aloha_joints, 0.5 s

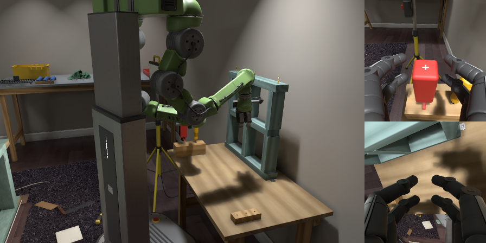R joints 9 -28 58 89 144 133 -107, 462 -203 298, 26 18 -95, -55 -78 -30, 20, tips 19 -19 147, 18 18 147, -18 18 146, -18 -18 146. L joints -46 -22 41 63 61 139 -36, 395 185 223, 37 87 -34, 92 -39 0, 58, tips 18 37 147, 18 -37 146, -18 -37 146, -18 37 147. Torso joints 688. Base. Camera -623 -1039 743, 60 73 -31, 77 -64 1
[-0.801, -0.387, 0.708, 1.099, 1.071, 2.419, -0.633, 0.46, 0.018, 0.037, 0.147, 0.018, -0.037, 0.146, -0.018, -0.037, 0.146, -0.018, 0.037, 0.147, 0.163, -0.490, 1.012, 1.560, 2.517, 2.327, -1.867, 0.16, 0.019, -0.019, 0.147, 0.018, 0.018, 0.147, -0.018, 0.018, 0.146, -0.018, -0.018, 0.146, 0.688, 0.000, 0.000, 0.000]

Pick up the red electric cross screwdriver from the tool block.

[-0.799, -0.389, 0.709, 1.101, 1.074, 2.416, -0.631, 0.46, 0.018, 0.037, 0.147, 0.018, -0.037, 0.147, -0.018, -0.037, 0.147, -0.018, 0.037, 0.147, 0.346, -0.474, 0.966, 1.404, 2.463, 2.382, -1.905, 0.16, 0.019, -0.018, 0.147, 0.018, 0.018, 0.147, -0.018, 0.018, 0.146, -0.018, -0.018, 0.146, 0.688, 0.000, 0.000, 0.000]
